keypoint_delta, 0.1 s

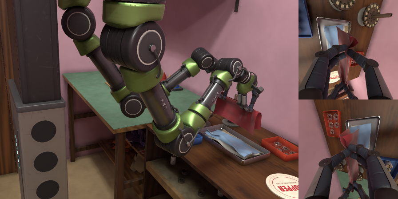R 445 419 1111, 35 92 19, -80 40 -44, 0, tips 0 -3 144, 12 8 146, -12 10 146. L 369 418 1248, 35 92 20, 80 -40 45, 0, tips 0 5 145, 12 -10 146, -12 -11 147. Base. Camera 1445, 2 35 94, 100 -6 0

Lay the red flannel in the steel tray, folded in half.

R528509512502498502502498502t500518489i500485493m500486494 L527509513503498501503498501t500480489i500516494m500519492 B500500500
